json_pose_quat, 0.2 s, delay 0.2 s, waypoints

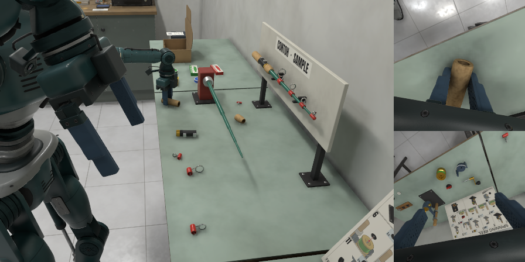R 416 -332 1268, 39 0 -92, 0 100 0, 110. L 277 647 837, 0 0 -100, 35 94 0, 28. Base. Camera 552 -689 1505, -9 85 -52, 99 11 2
{"right": {"position": [0.416, -0.332, 1.268], "rotation": [0.197, 0.001, 0.980, -0.001], "gripper": 0.110}, "left": {"position": [0.277, 0.647, 0.837], "rotation": [0.001, -0.177, -0.984, 0.001], "gripper": 0.028}, "base": [0.000, 0.000, 0.000]}

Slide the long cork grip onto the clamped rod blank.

{"right": {"position": [0.416, -0.331, 1.268], "rotation": [0.196, 0.002, 0.981, 0.001]}, "left": {"position": [0.289, 0.629, 0.917], "rotation": [-0.005, -0.276, -0.961, -0.005], "gripper": 0.001}}
